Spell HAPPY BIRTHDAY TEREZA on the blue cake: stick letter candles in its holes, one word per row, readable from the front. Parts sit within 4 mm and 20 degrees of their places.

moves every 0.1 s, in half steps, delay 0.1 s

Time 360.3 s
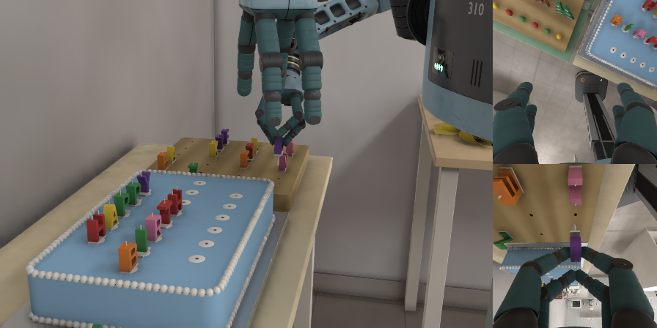C518 R515578546488581443598500479007t518489630i519513631m481506628r481496627e590509603 L507530404500600500480500598112t519566631i519434631m481434631r481566631e572488366

R449424414
R436454396
R430476386
R429490381
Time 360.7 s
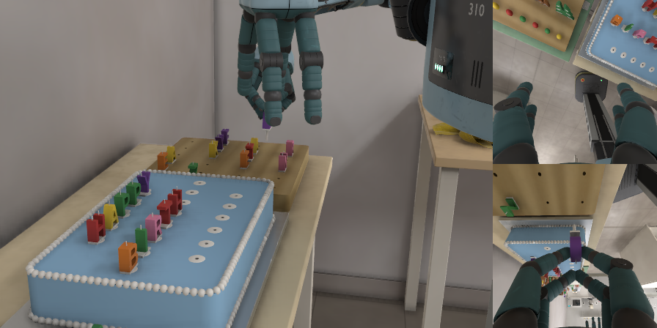C518 R507564535488581443598500480007t518489630i519513631m481506628r481496627e580510605 L507530404500600500480500598112t519566631i519434631m481434631r481566631e572488366

R428496380
R427496378
R427498378e359542447
R427498378e363534430
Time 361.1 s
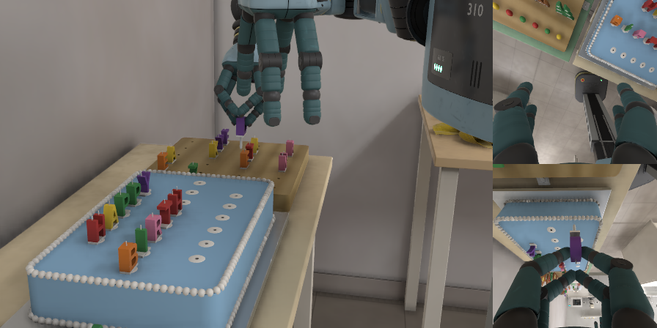C518 R495563517489581443598499480007t518489630i519513631m481506628r481496627e556518602 L507530404500600500480500598112t519566631i519434631m481434631r481566631e572488366

R428500380
R431504385
R437510393
R447522411
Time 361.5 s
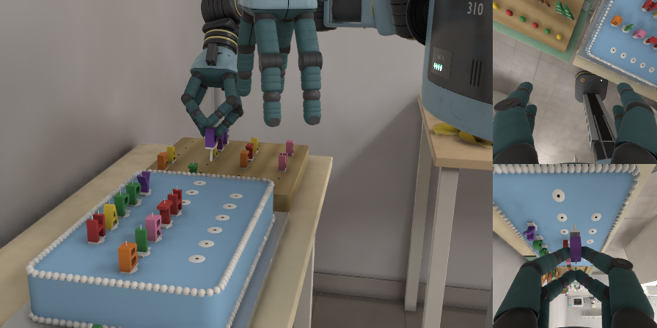C518 R483563498489581442598499480007t518489630i519513631m481506628r481496627e535523591 L507530404500600500480500598112t519566631i519434631m481434631r481566631e572488366

R461532430t501518491i500470482
R476536456
R489536478
R498526492
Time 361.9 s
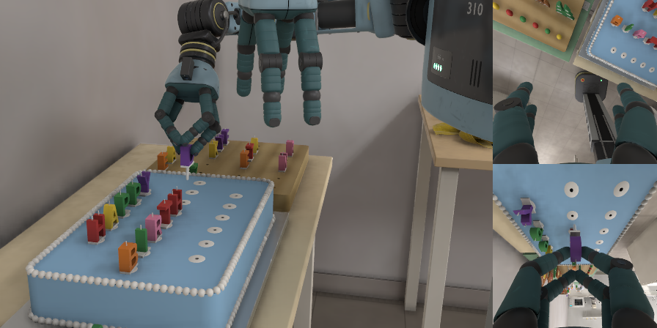C518 R475567485489581442598499480007t519489630i519513631m481506628r481496627e524526580 L507530404500600500480500598112t519566631i519434631m481434631r481566631e572488366

hold
hold
hold
hold
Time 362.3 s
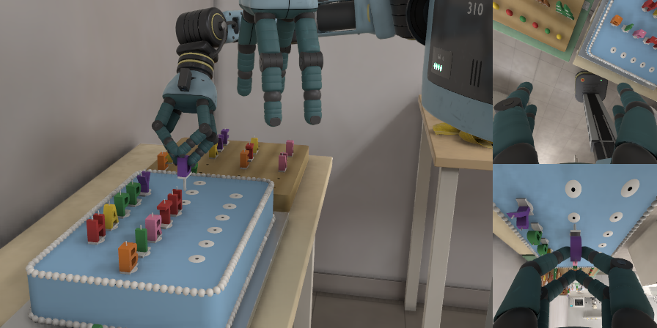C518 R474570484488581442598500480007t519489630i519513631m481506628r481496627e524527579 L507530404500600500480500598112t519566631i519434631m481434631r481566631e572488366

R500514500
R500526500
R500530496
R500526493
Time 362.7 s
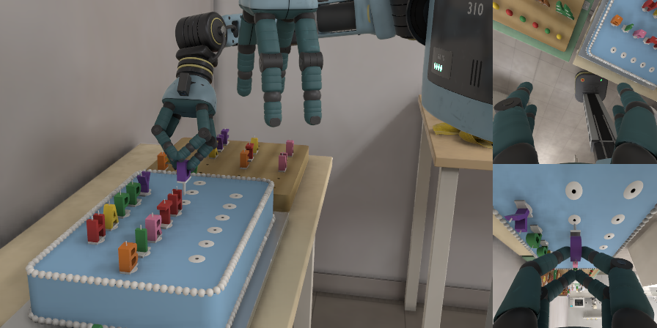C518 R474573484488581442598500480007t519489630i519513631m481506628r481496627e524528579 L507530404500600500480500598112t519566631i519434631m481434631r481566631e572488366

R500520496
R500516500
R502510503
hold
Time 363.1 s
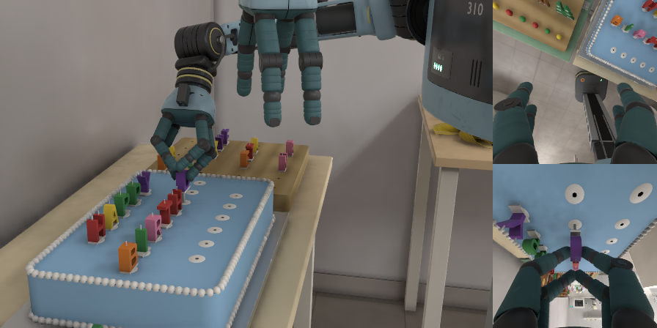C518 R473576483488581442598500480007t519489630i519513631m481506628r481496627e523530578 L507530404500600500480500598112t519566631i519434631m481434631r481566631e572488366

hold
hold
R503516501
R503530501
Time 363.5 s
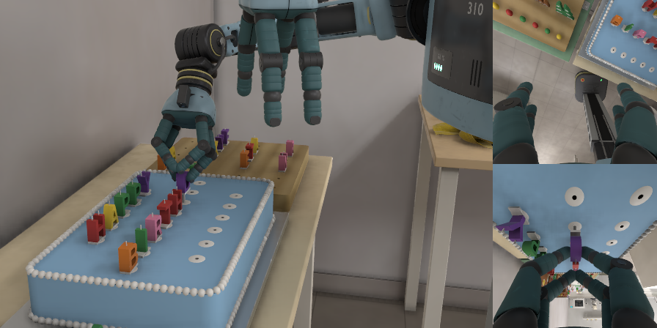C518 R474577483488581442598500480007t519489630i519513631m481506628r481496627e524530578 L507530404500600500480500598112t519566631i519434631m481434631r481566631e572488366

R502536499
R502530499t500513494i501476487m500484491r500516491
R502516499t500505499i500491497m500494498r500506498
R503504501t500499500i500501500m500501500r500499500
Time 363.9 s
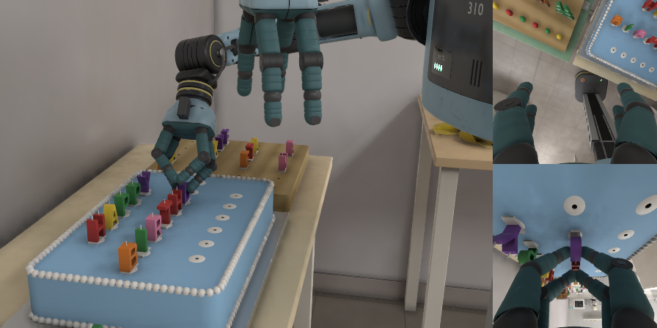C518 R474582483488581442598500480008t519489630i519513631m481506628r481495628e524531578 L507530404500600500480500598112t519566631i519434631m481434631r481566631e572488366

R502500499t500497500i500504500m500503500r500497500
R502496499t500496500i500505500m500505500r500495500
R502476499t500494500i500506500m500507501r500492501
R503452505i500503500m500508502r500491502
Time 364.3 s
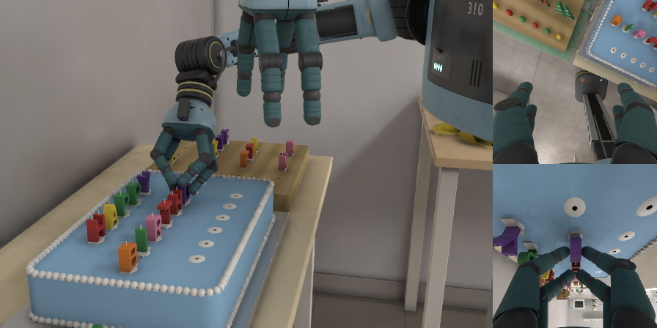C518 R473582483488581442598500480016t519485630i519517631m481510628r481491628e524532578 L506530404500600500480500598112t519566631i519434631m481434631r481566631e572488366

R498438532m500507502r500492502
R490436562m500505502r500494502
R483454596m500504501
R479474617
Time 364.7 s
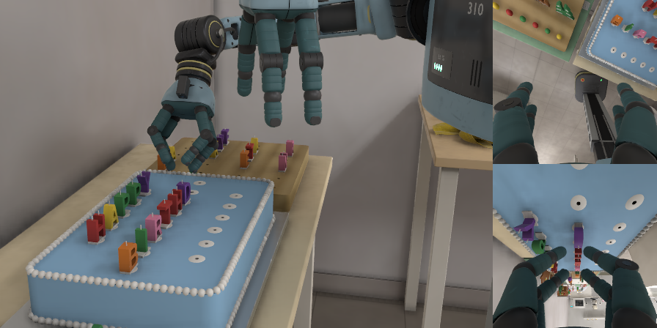C518 R473572489488581442598500479022t519481631i519519631m481517630r481483630e525529581 L507530404500600500480500598112t519566631i519434631m481434631r481566631e572488366

R477494630
R478502634r500499500
R478506634
R478506634
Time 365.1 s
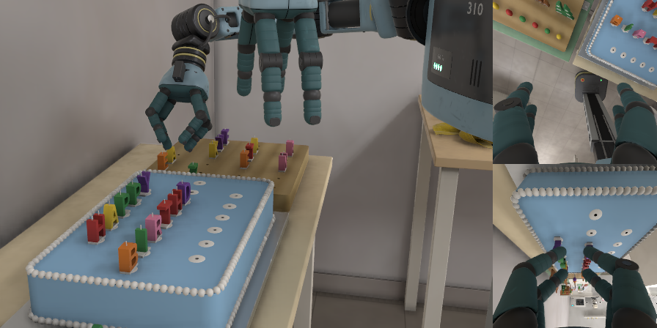C518 R469571510488581442598500480022t519481631i519519631m481519631r481482631e534526589 L507530404500600500480500598112t519566631i519434631m481434631r481566631e572488366

R478506634
R476506635
R478508634
R478508634
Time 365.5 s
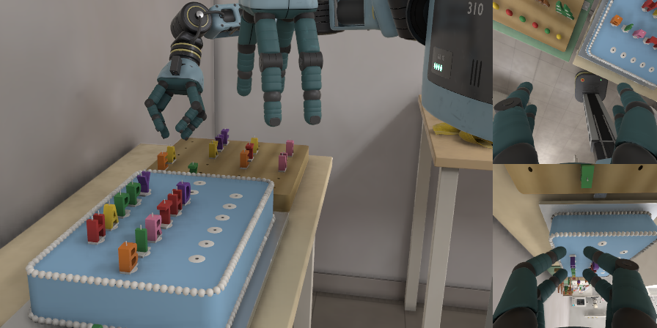C518 R465572532488581442598500480022t519481631i519519631m481519631r481481631e541524595 L507530404500600500480500598112t519566631i519434631m481434631r481566631e572488366

R478514634
R478520632
R479530624
R480538612e479506489
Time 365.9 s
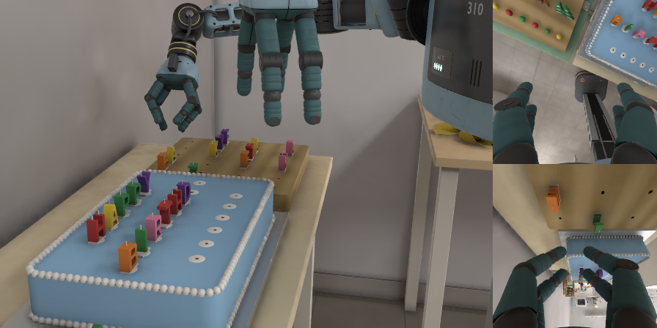C518 R461575554488580442598500480022t519481631i519519631m481519631r481481631e544524596 L507530404500600500480500598112t519566631i519434631m481434631r481566631e572488366

R484546591
R489548572
R493542551
R497534534
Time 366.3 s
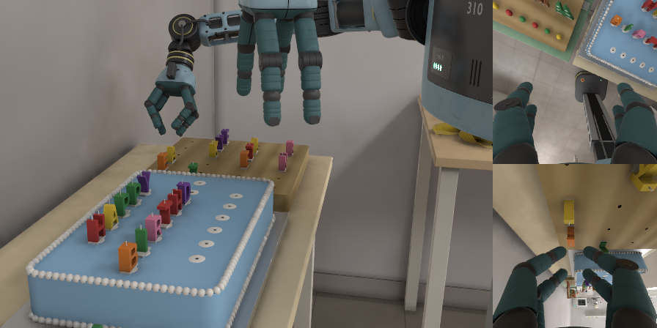C518 R459582569488580442598500480022t519481631i519519631m481519631r481481631e541525595 L507530404500600500480500598112t519566631i519434631m481434631r481566631e572488366

R500520519
hold
hold
hold
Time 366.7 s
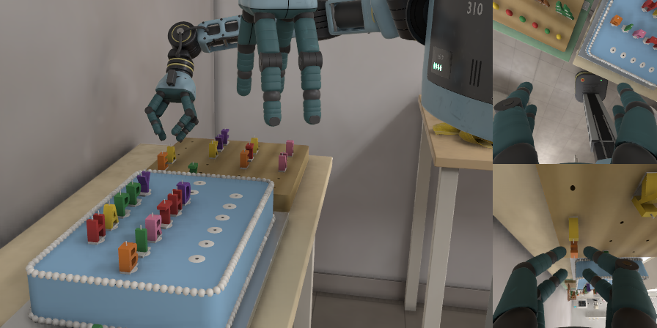C518 R458586573488581442598500480022t519481631i519519631m481519631r481481631e539527593 L507530404500600500480500598112t519566631i519434631m481434631r481566631e572488366

hold
R500514500
R497528499
R499538498
R501536497t500504500i500496500m500496500r500504500
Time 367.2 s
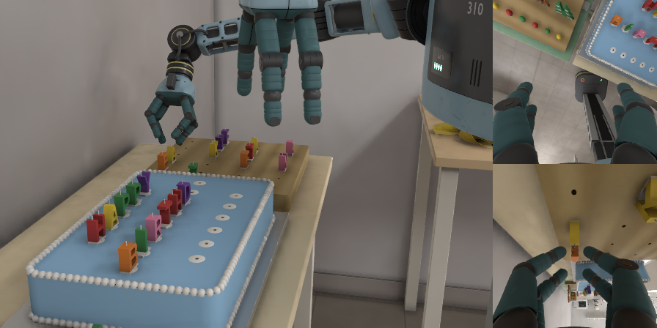C518 R458588573488581442598500480022t519481631i519519631m481519631r481481631e539528593 L507530404500600500480500598112t519566631i519434631m481434631r481566631e572488366

R502528499
Ri500496500r500504500
R504506500t500504500i500496500m500496500r500504500
Ri500496500m500496500r500504500
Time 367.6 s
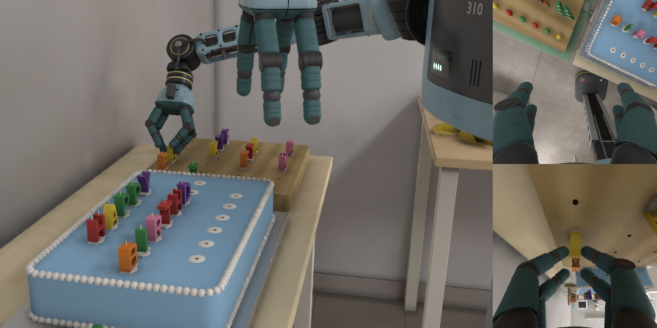C518 R457593573488581442598500480014t519485631i519516631m481516631r481485631e538530591 L507530404500600500480500598112t519566631i519434631m481434631r481566631e572488366

R503500498t500504500i500496500m500496500r500504500
R502494499t500504498i500492497m500493497r500508497
R502476499t500516492i500474486m500476487r500524487
R502448499t500525485i500462473m500465475r500535474
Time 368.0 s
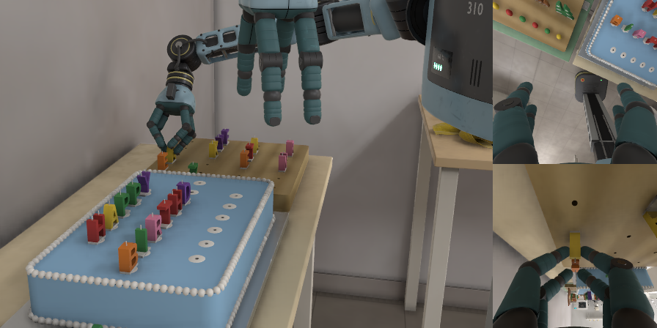C518 R458593573488581442598500480010t519487630i519514631m481510629r481491630e538530592 L507530404500600500480500598112t519566631i519434631m481434631r481566631e572488366

R503414498m500470478r500530478
R505386492i500463474m500471479
R509374476
R515376454t500524486i500462473r500529478
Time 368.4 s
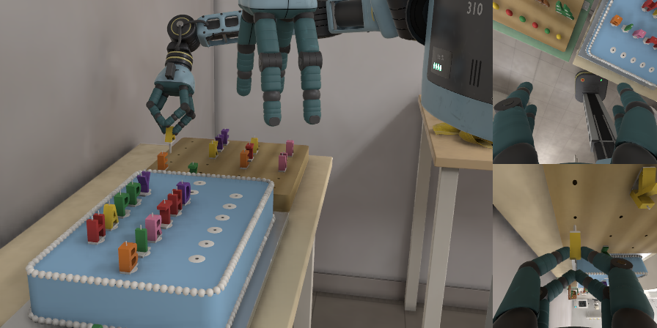C518 R458580572488581442598500479007t519489629i519512630m481505627r481496627e540526594 L507530404500600500480500598112t519566631i519434631m481434631r481566631e572488366

R522400424
R529428397
R535458375
R538480364
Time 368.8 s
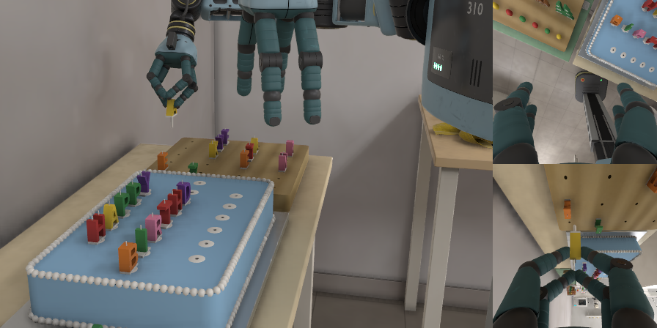C518 R460564560488581443598500479007t519489629i519512630m481505627r481496627e544521596 L507530404500600500480500598112t519566631i519434631m481434631r481566631e572488366

R539492358
R539498358
R539500358
R539500358
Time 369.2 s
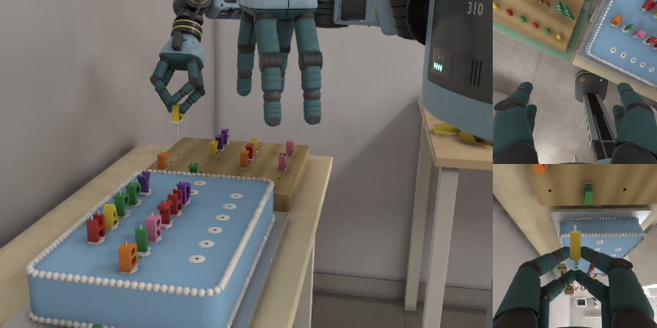C518 R466562538488581443598500479007t519489629i519512630m481505627r481496627e545521597 L507530404500600500480500598112t519566631i519434631m481434631r481566631e572488366

R541500357e463506478
R540500360
R539502365
R536508374
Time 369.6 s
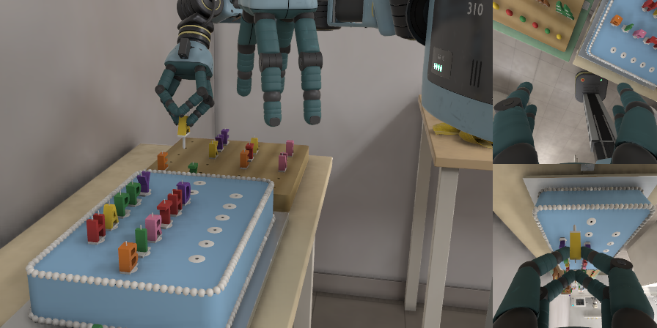C518 R471563515488581443598500479007t519489629i519512630m481505627r481496627e540522594 L507530404500600500480500598112t519566631i519434631m481434631r481566631e572488366

R532520393
R524530416
R517536446
R511536472
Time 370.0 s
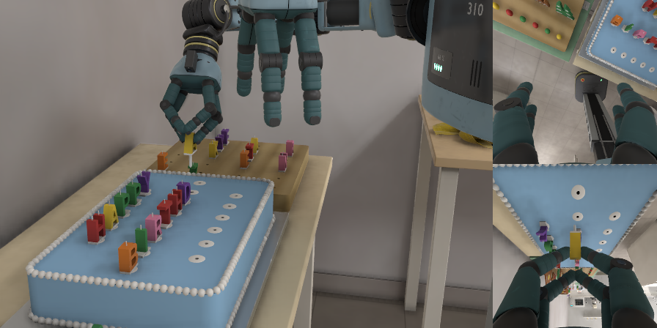C518 R476566498488581443598500480007t519489629i519512630m481505627r481496627e532524589 L507530404500600500480500598112t519566631i519434631m481434631r481566631e572488366

R506526490
Rt499523487
hold
hold
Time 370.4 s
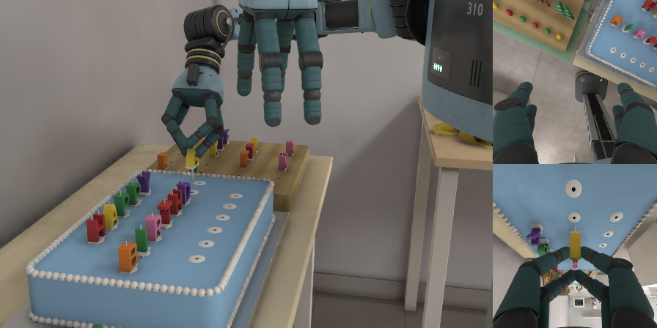C518 R476570495488581442598500480007t519489629i519512630m481505627r481496627e531526587 L507530404500600500480500598112t519566631i519434631m481434631r481566631e572488366

hold
R504514502
R504526502
R503532501
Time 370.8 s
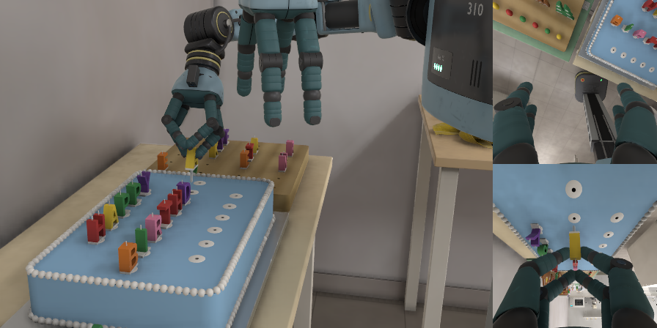C518 R476571495488581442598500480007t518489629i519512630m481505627r481496627e531526587 L507530404500600500480500598112t519566631i519434631m481434631r481566631e572488366

R501526495
R501522495
R502516499
R504510502
